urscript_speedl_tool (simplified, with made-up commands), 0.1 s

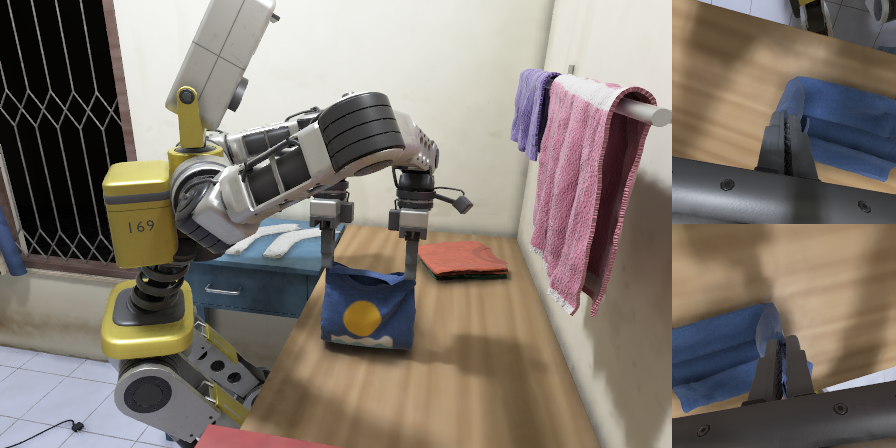R 139 381 757, -3 98 -18, -19 -19 -96, 6. L -14 373 786, -3 98 -18, 19 18 97, 3. Base. Camera 563, 0 36 93, 100 -1 0

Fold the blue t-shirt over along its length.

right: speedl(in_tool([-0.001, -0.075, -0.043, -0.15, 0.00, 0.00]), a=5)
right: rq_move(237)
left: speedl(in_tool([0.000, 0.073, -0.048, 0.11, 0.02, -0.01]), a=5)
left: rq_move(251)
set_base([0.000, 0.000, 0.00])
